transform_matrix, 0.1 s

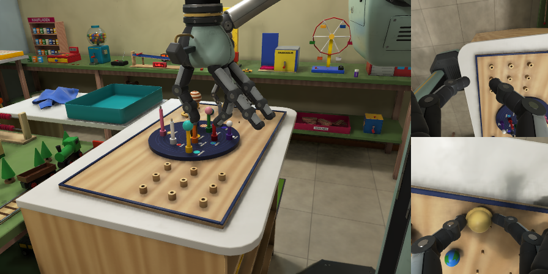R 517 -399 31, -3 -1 -100, -99 -10 3, 35, tips 0 -27 145, 23 100 132, 0 25 146, -23 98 133. L 407 359 253, 0 0 -100, 96 -28 0, 27, tips 0 23 145, 23 -103 129, 0 -22 146, -23 -103 129. Base. Camera 276 857 435, 24 -89 -40, -97 -25 -3
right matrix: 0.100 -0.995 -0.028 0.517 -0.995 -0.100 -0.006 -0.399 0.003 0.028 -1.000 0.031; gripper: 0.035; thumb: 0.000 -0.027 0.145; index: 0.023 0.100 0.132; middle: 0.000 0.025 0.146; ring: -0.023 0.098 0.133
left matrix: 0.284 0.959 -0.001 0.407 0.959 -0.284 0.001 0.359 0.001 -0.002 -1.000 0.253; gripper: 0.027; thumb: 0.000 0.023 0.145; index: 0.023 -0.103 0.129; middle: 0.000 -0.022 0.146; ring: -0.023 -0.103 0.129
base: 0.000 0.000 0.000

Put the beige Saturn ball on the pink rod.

right matrix: 0.092 -0.995 -0.029 0.518 -0.996 -0.092 -0.006 -0.398 0.003 0.029 -1.000 0.050; gripper: 0.020; thumb: 0.000 -0.017 0.142; index: 0.023 0.094 0.137; middle: 0.000 0.011 0.142; ring: -0.023 0.092 0.138
left matrix: 0.284 0.959 -0.001 0.407 0.959 -0.284 0.001 0.359 0.001 -0.001 -1.000 0.253; gripper: 0.028; thumb: 0.000 0.023 0.144
